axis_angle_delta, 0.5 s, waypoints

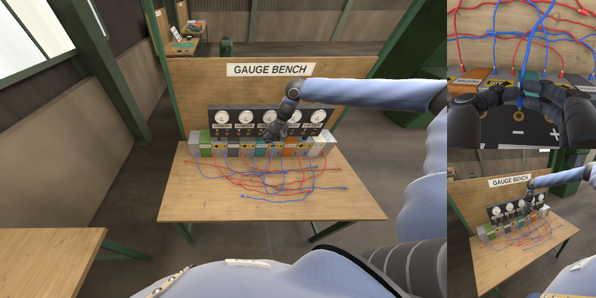R 761 -409 231, 19 -2 -98, 13 99 0, 4, tips 0 -14 159, 15 11 160, -15 13 161. Base. Camera 136 -20 882, 67 -9 -74, -14 -99 0

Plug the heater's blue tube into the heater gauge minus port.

position: 1.4 -0.2 0.2; rotation: -0.36 0.20 0.91 1.1; gripper: 0.0; thumb: 0.0 0.6 -0.3; index: 0.0 -0.3 -0.2; middle: 0.0 -0.6 -0.3
base: 0.0 0.0 0.0
